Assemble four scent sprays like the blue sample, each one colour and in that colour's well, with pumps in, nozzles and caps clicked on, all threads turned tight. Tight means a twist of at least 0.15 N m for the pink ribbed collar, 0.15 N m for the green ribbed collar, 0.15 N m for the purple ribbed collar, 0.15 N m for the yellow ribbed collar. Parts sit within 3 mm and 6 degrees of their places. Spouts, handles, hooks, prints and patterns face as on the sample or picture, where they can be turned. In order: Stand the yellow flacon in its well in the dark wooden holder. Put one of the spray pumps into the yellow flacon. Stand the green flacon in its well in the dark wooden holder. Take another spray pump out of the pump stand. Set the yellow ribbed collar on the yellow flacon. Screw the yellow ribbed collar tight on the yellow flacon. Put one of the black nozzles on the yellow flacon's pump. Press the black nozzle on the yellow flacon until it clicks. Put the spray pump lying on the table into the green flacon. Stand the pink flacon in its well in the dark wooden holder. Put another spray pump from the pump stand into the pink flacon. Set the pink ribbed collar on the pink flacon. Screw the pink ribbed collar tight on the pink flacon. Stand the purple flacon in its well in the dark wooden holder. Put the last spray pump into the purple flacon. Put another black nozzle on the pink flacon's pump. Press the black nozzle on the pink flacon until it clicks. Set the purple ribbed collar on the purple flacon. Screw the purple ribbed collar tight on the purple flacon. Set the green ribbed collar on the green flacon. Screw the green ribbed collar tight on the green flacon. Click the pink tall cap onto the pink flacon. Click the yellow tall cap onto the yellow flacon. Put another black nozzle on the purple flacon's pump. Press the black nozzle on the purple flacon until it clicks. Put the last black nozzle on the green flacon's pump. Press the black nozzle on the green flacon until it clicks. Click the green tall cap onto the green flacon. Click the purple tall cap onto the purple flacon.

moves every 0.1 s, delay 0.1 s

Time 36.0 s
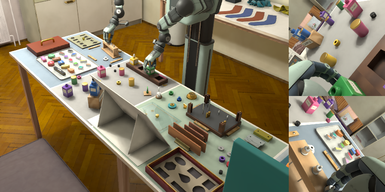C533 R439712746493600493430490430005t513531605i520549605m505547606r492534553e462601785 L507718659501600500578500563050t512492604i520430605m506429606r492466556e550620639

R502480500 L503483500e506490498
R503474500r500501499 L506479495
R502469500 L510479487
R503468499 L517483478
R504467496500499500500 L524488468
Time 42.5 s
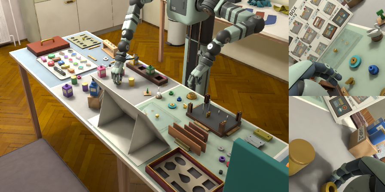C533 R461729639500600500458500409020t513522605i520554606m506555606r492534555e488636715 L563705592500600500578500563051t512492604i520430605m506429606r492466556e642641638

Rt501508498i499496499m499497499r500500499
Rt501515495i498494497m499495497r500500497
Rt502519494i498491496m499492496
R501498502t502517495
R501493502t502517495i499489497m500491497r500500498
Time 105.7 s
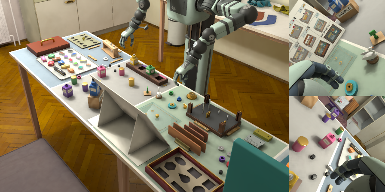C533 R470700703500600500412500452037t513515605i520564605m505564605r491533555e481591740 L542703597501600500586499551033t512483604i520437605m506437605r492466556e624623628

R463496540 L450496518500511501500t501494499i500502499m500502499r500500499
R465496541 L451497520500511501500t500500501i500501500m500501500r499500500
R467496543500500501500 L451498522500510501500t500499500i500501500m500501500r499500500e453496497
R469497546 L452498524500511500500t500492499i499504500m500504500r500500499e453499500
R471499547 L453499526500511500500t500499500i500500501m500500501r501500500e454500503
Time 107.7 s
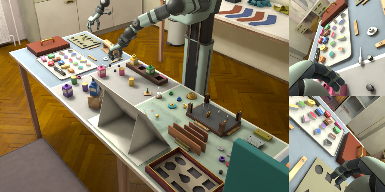C533 R410705779500600500412500452037t513515605i520564605m505564605r491533555e470600810 L456708672500600500596499471026t513480605i520441605m505442605r491466556e538623649

L485522536500507500500
L489521531500506500500
L493516521500504501500
L497510512500503501500
L500504505
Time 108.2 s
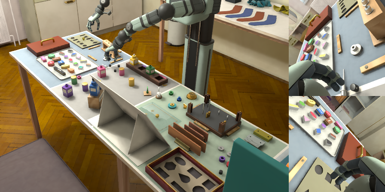C533 R410705779500600500412500452037t513515605i520564605m505564605r491533555e470600810 L448719690500600500591500459026t513480605i520441605m505442605r491466556e529634663

hold
hold
hold
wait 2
R503499499
hold
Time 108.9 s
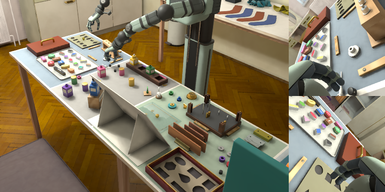C533 R411705779500600500412500452037t513515605i520564605m505564605r491533555e470600810 L447720691500600500591500458026t513480605i520441605m505442605r491466556e528635664

hold
hold
L499503501
L496508502
L495513504
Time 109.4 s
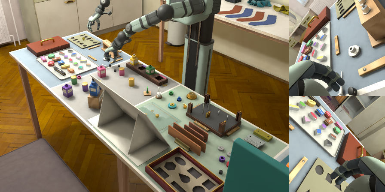C533 R411705778500600500412500452037t513515605i520564605m505564605r491533555e470600810 L447721691500600500591500458026t513480605i520441605m505442605r491466556e528636665

L495516503t500497499i500501500m500501500
L497515503t500494499i500504500m500504500
L500510501500499500500t500494500
L502504500i500504500m500504500
L502500499500500500500t500497500i500504500m500504500
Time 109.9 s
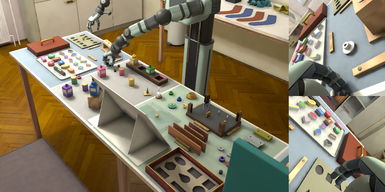C533 R411705778500600500412500452037t513515605i520564605m505564605r491533555e470600810 L444729693500600500591500458019t513476604i520444605m505445605r491466556e526644671

Lt500496500i500504500m500504500
Lt500496500i500504500m500504500
Lt500496500i500505500m500504500
Lt500501500i500505500m500502500
Lt500497499i500501500m500501500
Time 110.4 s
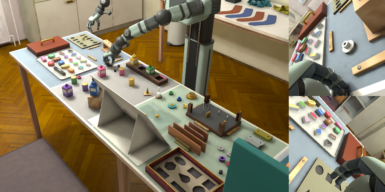C533 R411705778500600500412500452037t513515605i520564605m505564605r491533555e470600810 L444729693500600500591500458010t513472605i520449606m505450605r491466556e526644671

L502500500t501492498i500501499m500501499r500500498
Lt501492498i500500499
Li499502499m500502499r500500497
Lt500495499i499503499m500503499
Lr500500498
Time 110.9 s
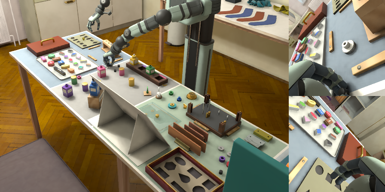C533 R411705778500600500412500452037t513515605i520564605m505564605r491533555e470600810 L444729693500600500591500458009t513470604i520449605m505449605r491466554e526644671

L502496500r500499498
L502490500
L506481499500498500500
L512472499500496500500t500494498r500500499
L521466498500493500500e511468474
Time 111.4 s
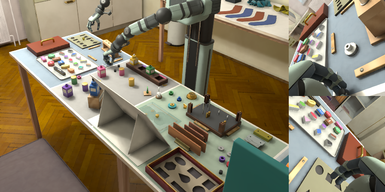C533 R411705778500600500412500452037t513515605i520564605m505564605r491533555e470600810 L445725693501600500591499459009t513471605i520450605m506450605r491465551e527640669

L531463498500489500500i500504499e516464470
L539464498500486500500t501493498m500504499r500499499
L545469498500484500500
L548474498500483499500
L548480498500483499500r500500499
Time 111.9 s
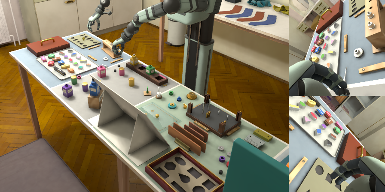C533 R411705778500600500412500452037t513515605i520564605m505564605r491533555e470600810 L462707691500600500598500481008t513471604i521450605m506450605r491465550e536620653

L543487498500485499500
L534496498500489499500
L523502499500492500500
L513505499
L506504500500498499500
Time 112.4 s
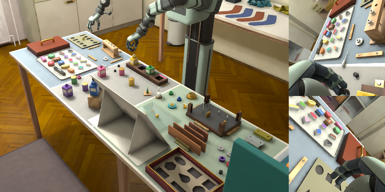C533 R411705778500600500412500452037t513515605i520564605m505564605r491533555e470600810 L482701690500600500600500506008t513471604i521450605m506450605r491465549e542611649

L503502500
hold
hold
L502501500t501492498i499504499m499504498
L502502500t501487496i498507498m499507497
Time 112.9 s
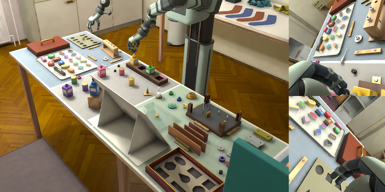C533 R411705778500600500412500452037t513515605i520564605m505564605r491533555e470600810 L483703690501600500600499508008t513471605i521450605m506450605r491465549e542612649

L502504501t502484494i498508497m499508496r500499499
L501507501i498509497
L501508500
L502508500r500500499
L502507500t501485495
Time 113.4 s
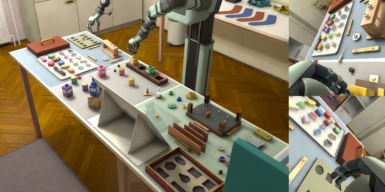C533 R411705778500600500412500452037t513515605i520564605m505564605r491533555e470600810 L483706690501600500600499508006t514469604i520450606m505451605r491464548e541614649

L502505500
hold
hold
L502502500
R501499499 L502500500
L502498500
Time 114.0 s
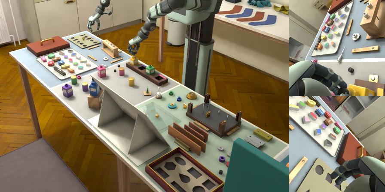C533 R411705778500600500412500452037t513515605i520564605m505564605r491533555e470600810 L483707690501600500600499508006t513470604i520451605m505452604r491464547e541615649

L502496500499500500500
hold
hold
hold
hold
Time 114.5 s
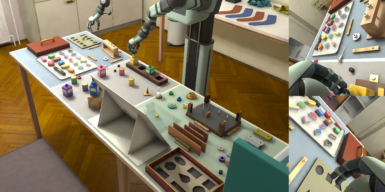C533 R411705778500600500412500452037t513515605i520564605m505564605r491533555e470600810 L483706690501600499600499508006t513470605i520450606m505451605r491464547e541614650

L501498500
hold
L502497500
hold
Lt500485494i498510496
L501499500
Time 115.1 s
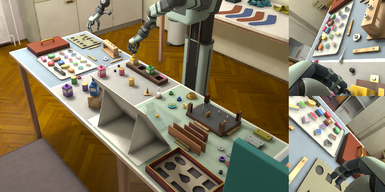C533 R411705778500600500412500452037t513515605i520564605m505564605r491533555e470600810 L484705690501600499600499508006t513470605i520450606m505451605r491464547e541613650

hold
hold
L501497500
L502496500
L502495500
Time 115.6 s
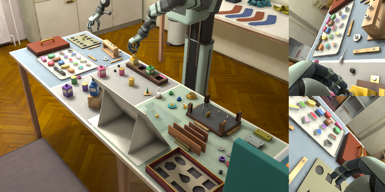C533 R411705778500600500412500452037t513515605i520564605m505564605r491533555e470600810 L483704690501600499600499508006t512470604i520451605m505451605r491464547e541613650

L501495499
hold
hold
hold
Lt502486495i498508497m501505498
L502501500t502487495
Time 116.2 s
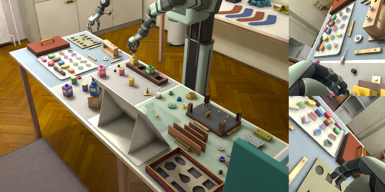C533 R411705778500600500412500452037t513515605i520564605m505564605r491533555e470600810 L483703690501600499600499508006t512470604i520451605m505451605r491464547e542611650

L502503501t502488496i498507497e499507498
L502504501500499501500m500504498
L501505500t501489497i498507498
L501507500
L501505500
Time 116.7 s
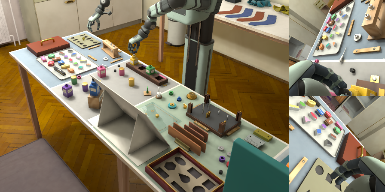C533 R411705778500600500412500452037t513515605i520564605m505564605r491533555e470600810 L483705690501600499600500509007t513470605i520450605m506451605r491464547e541614649

L501503500
hold
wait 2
L502500500
Lt501492497i499505498m500503499
Lt500497499i500502499m500501499
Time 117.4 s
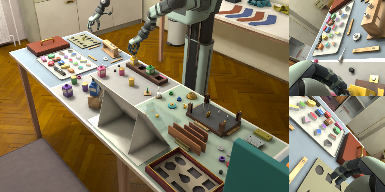C533 R411705778500600500412500452037t513515605i520564605m505564605r491533555e470600810 L483706691500600499600500509007t512471605i519451606m506451605r491464547e541615649

Lt500501500i500499500m500499500
hold
Lt500501500m500499500
Lt500501500i500499500m500499500
Lt500503500i500497500m500497500
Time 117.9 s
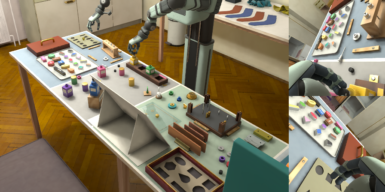C533 R411705778500600500412500452037t513515605i520564605m505564605r491533555e470600810 L483706691500600499600500509011t512472605i520449606m506449605r491464547e541615649

Lt500507500i499493500m500492500r500501502
L501499500i500493499m500492500r500502505
Lt501504500i500496500m500496501r500502506
Lr500501505
Lm500501500r500500504
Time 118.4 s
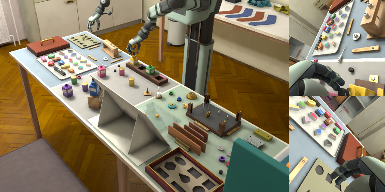C533 R411705778500600500412500452037t513515605i520564605m505564605r491533555e470600810 L483707691501600499600500509025t512479605i520442605m506441605r492466552e541615649

hold
L501496499
L501492498501500501500
L502491498
L502492498
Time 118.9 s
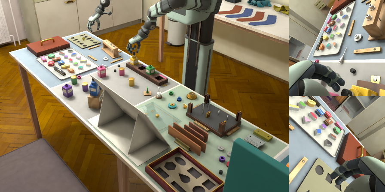C533 R411705778500600500412500452037t513515605i520564605m505564605r491533555e470600810 L483704690500600500600500509024t513479605i520442606m506442605r492466555e541614649

L501495499
hold
L501499500
hold
L502499500501500500500
hold
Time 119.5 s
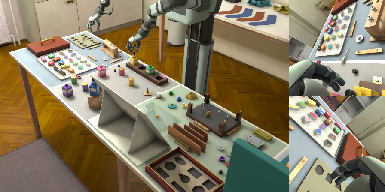C533 R411705778500600500412500452037t513515605i520564605m505564605r491533555e470600810 L483703690500600500600500509024t513479605i520442606m506442605r492466555e542612648

L502498499501500500500
Lt500497500i500503500m500501500
Lt500494500i500506500m500505500
Li500506500
Lt500494500i500506500m500505500
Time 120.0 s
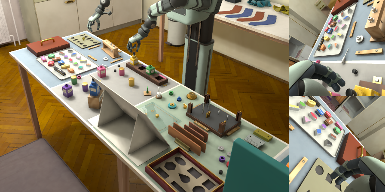C533 R411705778500600500412500452037t513515605i520564605m505564605r491533555e470600810 L483702690500600501600500509020t513477605i520445606m506444605r492466555e543612648

Lt500494500i500506500m500505500
Lt500494499i500506499m500505500
Lt500494499i500507499m500505500
Lt500495500i500506500m500505500
Lm500505500
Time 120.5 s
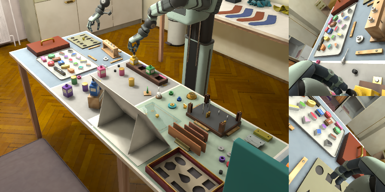C533 R411705778500600500412500452037t513515605i520564605m505564605r491533555e470600810 L483702690500600501600500509002t513468604i520454605m506452605r492466555e543612648

Lt500496500m500505500
L501500500t500495499i499504499m499503499
L501502500t501490497i499506498m499505498r500500498
L502505500t500492497i499504498m499504498
L502508500t500497498i500502499m500502499r500500498
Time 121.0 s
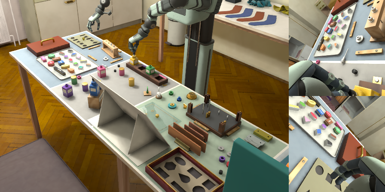C533 R411705778500600500412500452037t513515605i520564605m505564605r491533555e470600810 L483703690500600501600500509000t513464605i520458606m505457605r492466555e543613648

L502510500t500497499m500501500r500500498
L503513500t502489496i499505498m500504498
L503515500t503483494i498506498m500507497r500500498
Lt503482493i498506497r500500498
Lr500500498
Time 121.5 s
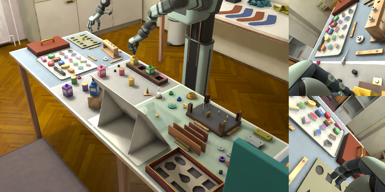C533 R411704778500600500412500452037t513515605i520564605m505564605r491533555e470600810 L483704690498600501600502509000t512465605i520461604m505458605r492466552e542614648

Lm499506496r500500498
Lr500499498
L505514500
L505510500
L505505500r500499498
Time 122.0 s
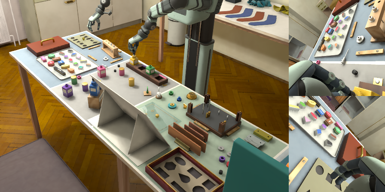C533 R411705778500600500412500452037t513515605i520564605m505564605r491533555e470600810 L482704690498600502600502509000t512466605i520461604m505460604r492465549e542614648

L505499500
L504495500
L502494501t502491496i499501500m500500499r500501502
L502496501t501505499i500491501m500491500r500502505
Lt500515501i500485501m500486501r500502506
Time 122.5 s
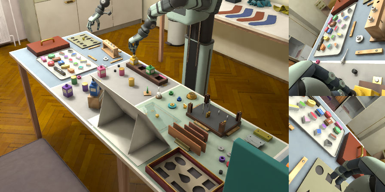C533 R411705778500600500412500452037t513515605i520564605m505564605r491533555e470600810 L483703690500600501600500509000t513463604i521460605m506458604r492464547e543612648

Lt500516501i500486501m500487501r500501506
Lt500512501i500489500r500500504
hold
hold
hold
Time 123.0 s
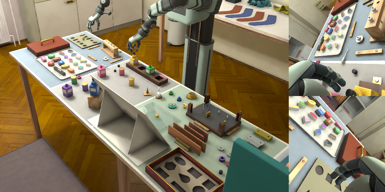C533 R411705778500600500412500452037t513515605i520564605m505564605r491533555e470600810 L483703690500600501600500509022t513478605i520444606m506443605r492466555e543612648

hold
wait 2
L501503500
L501508501
L501509501
L500508500
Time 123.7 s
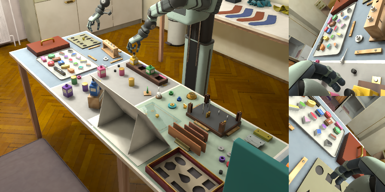C533 R411705778500600500412500452037t513515605i520564605m505564605r491533555e470600810 L483704690500600501600500509023t513479605i520443605m506443605r492466555e542613648

L500505500
hold
hold
Lt500497500i500502500m499502500
Lt500494500i500506500m499505500
hold
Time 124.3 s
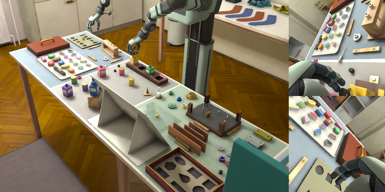C533 R411705778500600500412500452037t513515605i520564605m505564605r491533555e470600810 L483707690500600501600500509021t513478605i520444605m505444605r492466555e541615648

Lt500495500i500506500m500505500
Lt500495500i500506500m500505500
Lt500495500i500506500m500505500
Lt500500499i499501500m500505500
Lt500498499i499502499m500501499
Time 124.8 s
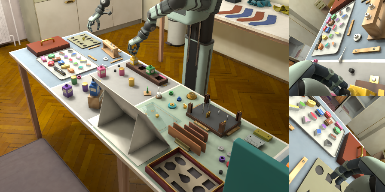C533 R411705778500600500412500452037t513515605i520564605m505564605r491533555e470600810 L483707690500600501600500509009t513472605i521451606m505451606r492466555e541615648

Lt500491497i499506498m500502498
Lt501485495i499508497m500504497r500500498
Lt501486496
Lm500505498r500500497
hold
L502498500r500500498
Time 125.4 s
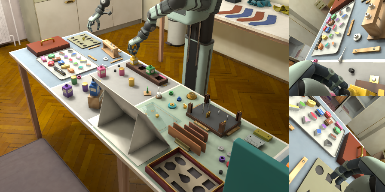C533 R411705778500600500412500452037t513515605i520564605m505564605r491533555e470600810 L483707690500600501600500509006t512471604i521452606m505452605r492466553e541615648

L502497500t502488496r500500498
L501497500
L501497500r500500498
hold
Lr500499498
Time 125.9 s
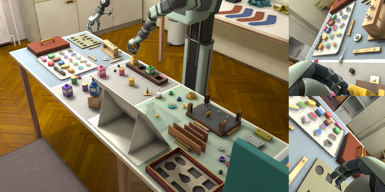C533 R411705778500600500412500452037t513515605i520564605m505564605r491533555e470600810 L483706690500600501600500509006t512471604i521452606m505452605r492466550e542614648

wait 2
Lr500499499
L501501500500499500500
L501502500500495500500e496507502
L502502500500492501500e494506505
L502501500500489501500
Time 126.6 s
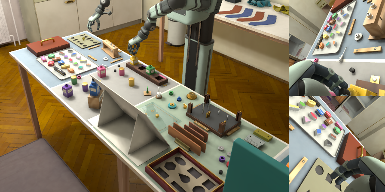C533 R411705778500600500412500452037t513515605i520564605m505564605r491533555e470600810 L483706690500600501599500512006t512471604i521452606m505452605r492464548e541615649

L501499500500487500500
L501499500500489500500
L501499500500492500500
Lt504488497r500499499
hold
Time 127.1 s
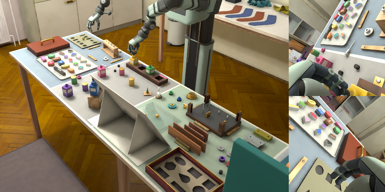C533 R411705778500600500412500452037t513515605i520564605m505564605r491533555e470600810 L483707690499600501595500531006t512471604i521452605m505452605r492464548e537615654

hold
hold
Lt503491497i498506498m500504498
Lt501497499i499502499m500501499
L502499500t500501500i500499500m500499500
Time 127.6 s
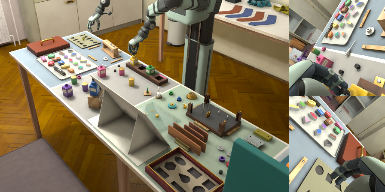C533 R411705778500600500412500452037t513515605i520564605m505564605r491533555e470600810 L483707690500600501595500532007t512471605i521452606m505452605r491463547e537615654

hold
Lt500501500i500499500m500499500
L501499500m500499500
Lt500503500i500497500m500497500
Lt500506500i500493500m500494500r500501502
Lt500507500i499492500m500492500r500501504
Lt501505500m500494500r500501504
